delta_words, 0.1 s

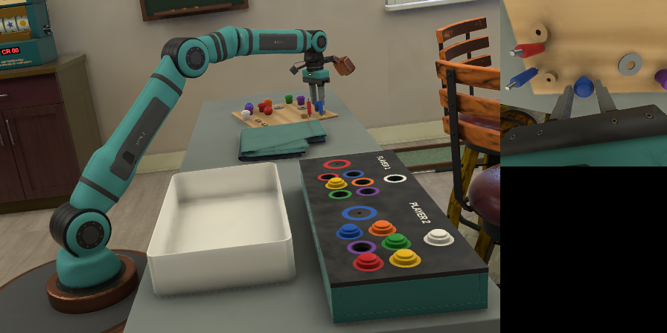R 203 452 2019, 0 100 0, -49 0 87, 38. Base. Camera 1238, -4 32 95, 99 12 0

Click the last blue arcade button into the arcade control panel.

R right 0 close 38 B500500500
